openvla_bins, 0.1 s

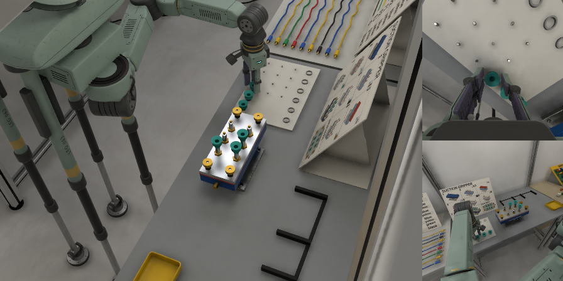R 135 -181 1672, 7 66 75, 35 69 -64, 36. Base. Camera 2029, -8 -65 -75

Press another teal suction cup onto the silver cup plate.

128 128 128 128 128 128 40 128 128 128
